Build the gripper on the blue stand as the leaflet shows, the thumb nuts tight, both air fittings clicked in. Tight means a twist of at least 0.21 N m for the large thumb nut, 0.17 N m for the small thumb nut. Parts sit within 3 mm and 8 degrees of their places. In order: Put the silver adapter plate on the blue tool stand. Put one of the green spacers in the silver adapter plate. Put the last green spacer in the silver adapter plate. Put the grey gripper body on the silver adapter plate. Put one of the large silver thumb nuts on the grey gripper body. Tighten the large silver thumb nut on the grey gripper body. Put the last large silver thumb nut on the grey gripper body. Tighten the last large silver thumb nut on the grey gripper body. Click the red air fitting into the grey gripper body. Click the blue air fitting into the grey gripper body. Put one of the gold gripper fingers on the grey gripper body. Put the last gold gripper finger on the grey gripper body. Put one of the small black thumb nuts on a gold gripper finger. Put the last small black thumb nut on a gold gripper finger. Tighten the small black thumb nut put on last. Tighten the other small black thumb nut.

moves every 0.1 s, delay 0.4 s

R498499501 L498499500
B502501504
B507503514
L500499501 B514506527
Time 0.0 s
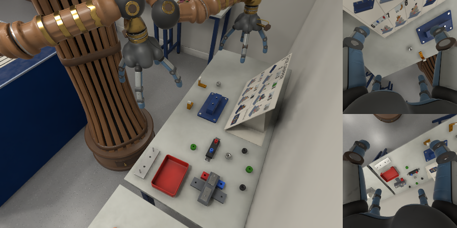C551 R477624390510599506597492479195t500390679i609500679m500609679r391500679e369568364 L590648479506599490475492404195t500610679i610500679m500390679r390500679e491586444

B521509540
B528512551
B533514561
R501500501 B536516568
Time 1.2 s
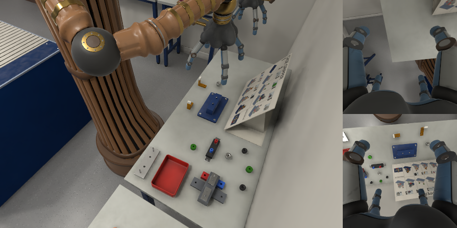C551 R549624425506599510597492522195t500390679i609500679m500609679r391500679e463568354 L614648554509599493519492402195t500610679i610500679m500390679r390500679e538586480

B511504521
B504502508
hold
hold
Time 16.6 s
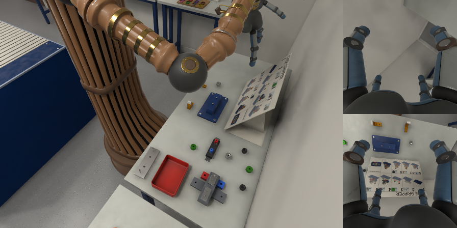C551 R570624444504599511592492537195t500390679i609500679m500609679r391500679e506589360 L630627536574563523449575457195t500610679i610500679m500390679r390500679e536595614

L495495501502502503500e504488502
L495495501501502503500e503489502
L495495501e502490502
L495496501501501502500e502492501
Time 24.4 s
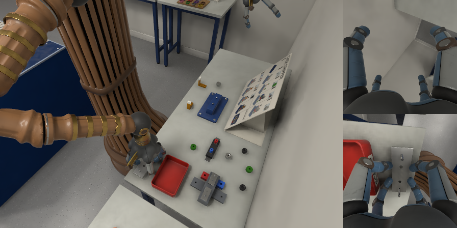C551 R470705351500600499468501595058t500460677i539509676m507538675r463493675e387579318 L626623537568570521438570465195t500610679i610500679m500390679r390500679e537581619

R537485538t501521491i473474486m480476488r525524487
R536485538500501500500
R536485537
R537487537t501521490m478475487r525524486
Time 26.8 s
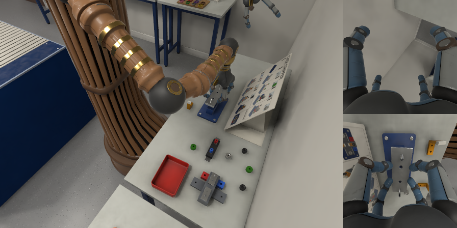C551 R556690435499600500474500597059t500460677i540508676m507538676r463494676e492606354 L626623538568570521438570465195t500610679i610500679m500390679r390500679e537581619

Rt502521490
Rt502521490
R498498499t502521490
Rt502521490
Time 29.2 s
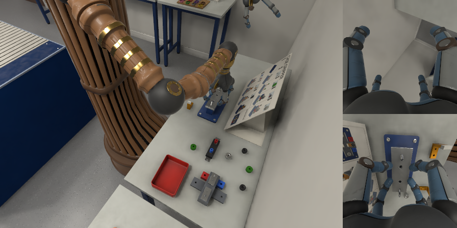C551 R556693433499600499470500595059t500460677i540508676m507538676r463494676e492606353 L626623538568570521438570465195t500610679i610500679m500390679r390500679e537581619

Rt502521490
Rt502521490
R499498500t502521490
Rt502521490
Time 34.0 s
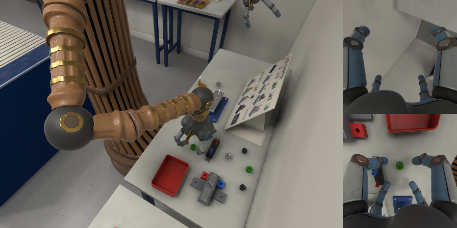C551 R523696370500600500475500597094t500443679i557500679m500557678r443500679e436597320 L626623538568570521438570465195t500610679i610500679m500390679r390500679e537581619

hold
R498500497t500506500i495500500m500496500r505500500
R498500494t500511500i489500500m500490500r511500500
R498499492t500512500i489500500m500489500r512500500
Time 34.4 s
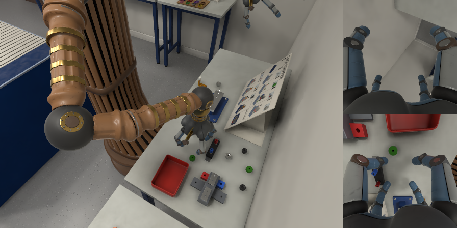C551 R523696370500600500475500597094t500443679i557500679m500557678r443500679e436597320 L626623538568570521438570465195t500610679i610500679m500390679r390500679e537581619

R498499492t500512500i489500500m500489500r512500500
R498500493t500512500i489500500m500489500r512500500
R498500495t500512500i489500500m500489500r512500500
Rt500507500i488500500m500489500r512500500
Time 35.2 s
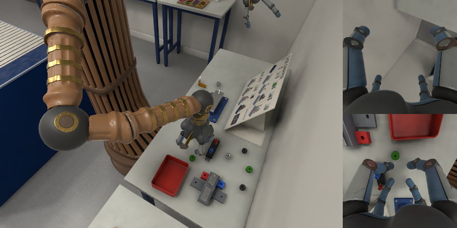C551 R522696366500600500475500597050t500467679i536500679m500536679r466500679e434596319 L626623538568570521438570465195t500610679i610500679m500390679r390500679e537581619

Rt500501500i498500500m500498500r501500500
R498499496500503500500t500505498i493500498m500494498r507500497
R497499489500508500500t500509496i487500494m500487495r513500494
R497500484500511500500t500498501i502500501m500501501r497500501
R496500482500513500500
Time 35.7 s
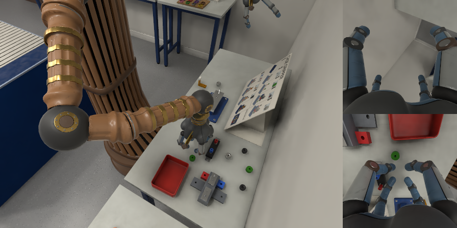C551 R522696366500600500475500597037t500472678i529500677m500529677r473500677e434596319 L626623538568570521438570465195t500610679i610500679m500390679r390500679e537581619

R496499483500513500500
R497499485500511500500
R497500489500507500500
R498500495
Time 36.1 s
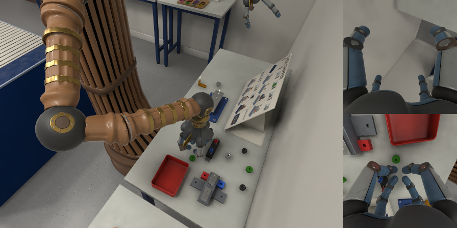C551 R522696361500600500487500599029t500475677i523500676m500523676r477500676e430597319 L626623538568570521438570465195t500610679i610500679m500390679r390500679e537581619

hold
hold
hold
hold
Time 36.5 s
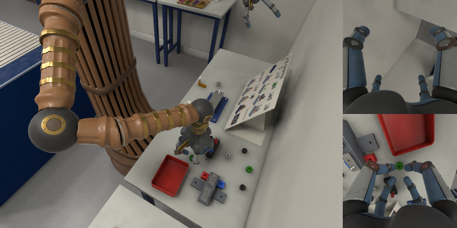C551 R521696355500600500501500600039t500470679i530500678m500529678r470500678e427598319 L625623538568570521438570465195t500610679i610500679m500390679r390500679e537581619

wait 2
R500508501
R500517500
R499521500
R499520500500501499500
R499515500
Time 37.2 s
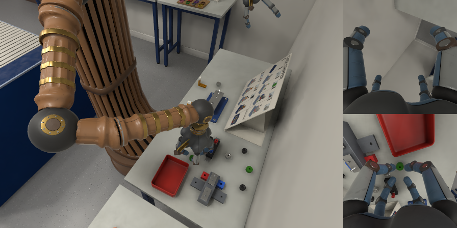C551 R521696355500600500501500600039t500470679i530500678m500529678r470500678e427598319 L626623538568570521438570465195t500610679i610500679m500390679r390500679e537581619

R498510500
R499505501
hold
hold
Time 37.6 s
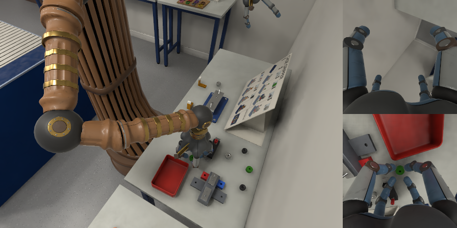C551 R521706355500600500501500600039t500470679i530500678m500529678r470500678e427603322 L626623538568570521438570465195t500610679i610500679m500390679r390500679e537581619

hold
Rt500505500i495500500m500496500r505500500
Rt500511500i490500500m500490500r510500500
Rt500502499i497500499m500498499r503500499
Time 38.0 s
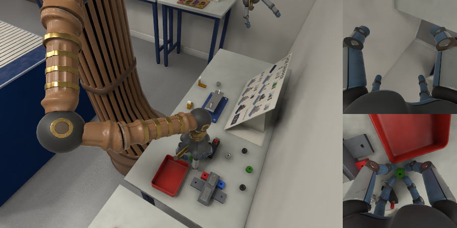C551 R521708355500600500501500600039t500470679i530500678m500529678r470500678e427604322 L626623538568570521438570465195t500610679i610500679m500390679r390500679e537581619

Rt500505498i492500497m500492497r508500497
Rt500508496i487500494m500487494r512500494
Rt500511496i485500494m500485494r514500494
Rt500508497i489499496m500490496r510500496
Rt500505497i492499496m500492496r508501496
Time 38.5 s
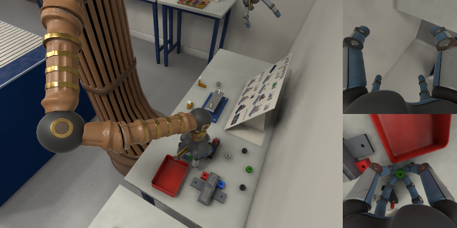C551 R521708355500600500501500600028t500476678i524500678m500524678r477500678e427604322 L626623538568570521438570465195t500610679i610500679m500390679r390500679e537581619

Rm501492496
hold
hold
hold
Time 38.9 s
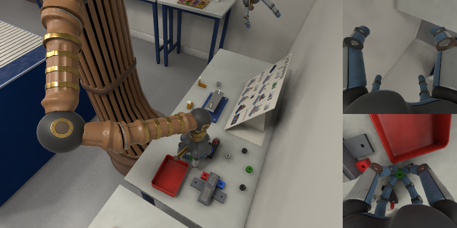C551 R521708355500600500501500600022t500479678i521501678m499521677r479499678e427604322 L626623538568570521438570465195t500610679i610500679m500390679r390500679e537581619

R499493500
R499483500e503489495
R502475508
R508474523
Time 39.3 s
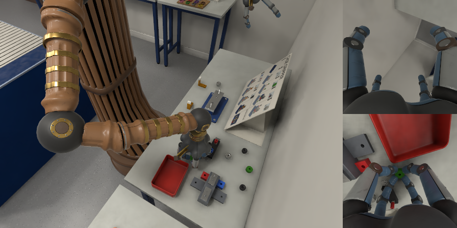C551 R521708355500600500501500600023t500478678i521501678m499521677r479499677e427604322 L626623538568570521438570465195t500610679i610500679m500390679r390500679e537581619

R513477536
R517482543t500507497i490498495m502490495r510502495
R518485545t500508496i489498494m502489494r512502494
R518487546t500509496i488498494m502488494
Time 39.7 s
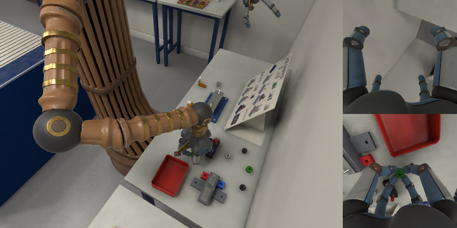C551 R523699360501600500501500600023t500478678i521501678m500521677r479499677e430600320 L625623538568570521438570465195t500610679i610500679m500390679r390500679e537581619

R518488547t500507497i490498495m501490495r510501495
R518488547t500506497i491498496m501492496r508501496
R518488546t500507497i490498495m501490495r510501495e542503517
R517488547t500506497i491498495m501492496r508501496
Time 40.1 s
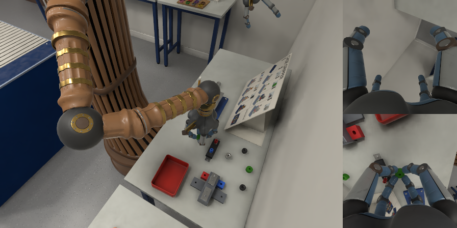C551 R531692379500600500502500600022t500479678i521500678m500521677r479500677e444602324 L626623538568570521438570465195t500610679i610500679m500390679r390500679e537581619

R517488546i492498496r507501497
R517490544
R515492538i492499496
R512494531r508501496
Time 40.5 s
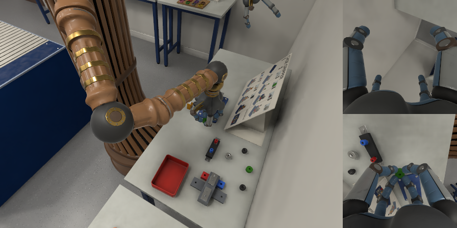C551 R540687399500600500502500600023t500479678i521500678m500521677r479500677e462604331 L626623538568570521438570465195t500610679i610500679m500390679r390500679e537581619

R508496524
R505499517
R503501509
R500500503
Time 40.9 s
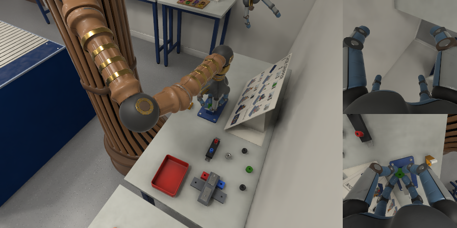C551 R547683416500600500501500600023t500479678i521500678m500521677r479500678e476606340 L626623538568570521438570465195t500610679i610500679m500390679r390500679e537581619

hold
hold
hold
hold
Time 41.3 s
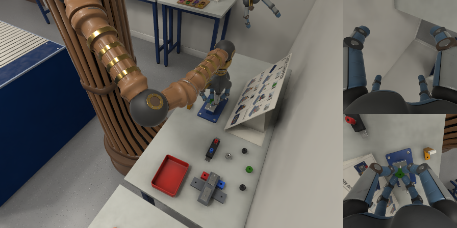C551 R549683421500600500501500600023t500479678i521500678m500521677r479500678e480607343 L626623538568570521438570465195t500610679i610500679m500390679r390500679e537581619

R498501500
R497502499i492500496r508500496
R498502499
R498502499
R498504499
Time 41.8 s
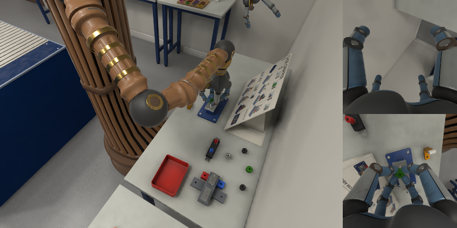C551 R549683421500600500501500600023t500479678i521500678m500521677r479500678e479607343 L626623538568570521438570465195t500610679i610500679m500390679r390500679e537581619

R499504499
R499502500
hold
hold
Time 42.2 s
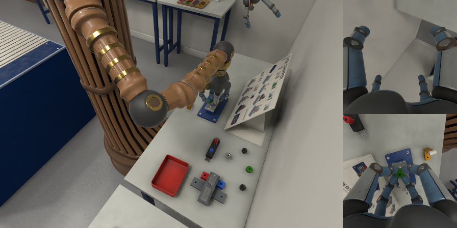C551 R549685421500600500501500600023t500479678i521500678m500521677r479500677e479608343 L626623538568570521438570465195t500610679i610500679m500390679r390500679e537581619

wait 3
R498499499
hold
hold
Ri492501496m500493496r507499496
hold
R499501499e504497501
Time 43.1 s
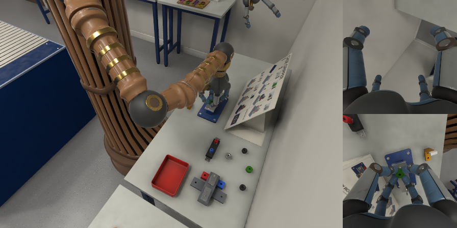C551 R548686421500600500501500600023t500479678i521500678m500521677r479500677e479608343 L626623538568570521438570465195t500610679i610500679m500390679r390500679e537581619

R499507499
R499514500
R498515500
R498512499i492499496m502493497r507501497
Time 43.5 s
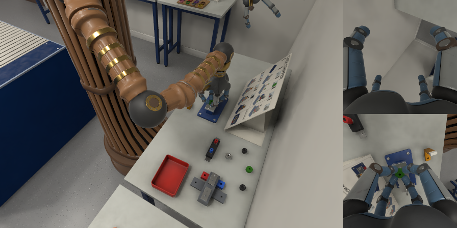C551 R548686421500600500501500600022t500479678i521501678m500521677r479499677e479608343 L626623538568570521438570465195t500610679i610500679m500390679r390500679e537581619

R498506499
hold
R499500500m502492496r508501496
hold
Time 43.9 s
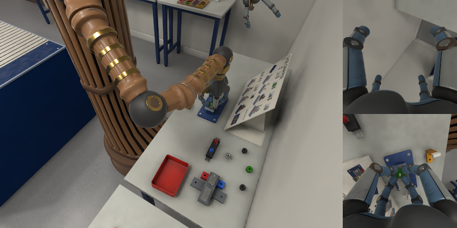C551 R548691421500600500501500600022t500479678i521501678m499521677r479499677e478610344 L626623538568570521438570465195t500610679i610500679m500390679r390500679e537581619

Rt500504498i494499497m501494497r505501497
Rt500501499i498500499m500498499r502500499
Rt500499500i501500500m500501500r499500500
Rt500499500i501500500m500502500r499500500
Rt500498500i502500500m500502500r498500500
Rt500498500i502500500m500503500r497500500
Rt500495500i505500500m500505500r495500500
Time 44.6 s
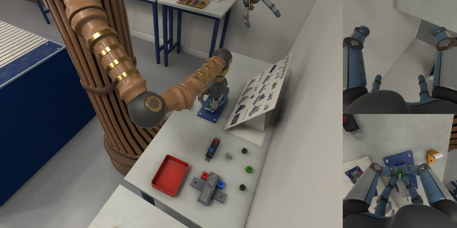C551 R548692421500600500501500600023t500478678i522501678m500521677r479499677e478610344 L626623538568570521438570465195t500610679i610500679m500390679r390500679e537581619

Rt500495501i506500501m500505501r495500501
Rt500496501i505499501m500504501r496501501
Ri504499501m500503501r497501501
Rt500498500i504499501m500502501
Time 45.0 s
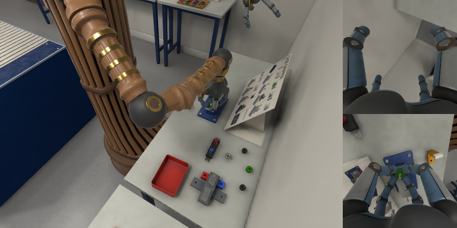C551 R549692421500600500501500600028t500476678i524501678m500524677r476499677e478611344 L626623538568570521438570465195t500610679i610500679m500390679r390500679e537581619

hold
R498498500r499500501
R498488500i503500502m500502501
R498477498i500500501
R496469490500503500500i499500500m500501500
